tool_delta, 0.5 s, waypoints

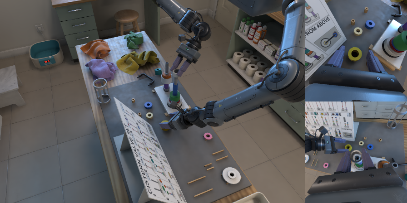R 93 670 816, -56 68 -47, -64 0 76, 33. L 50 846 667, -56 68 47, 64 0 77, 65. Base. Camera 1697, -2 73 68, 100 2 0

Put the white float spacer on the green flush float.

R448500549500500500492 L500500500 B500500500
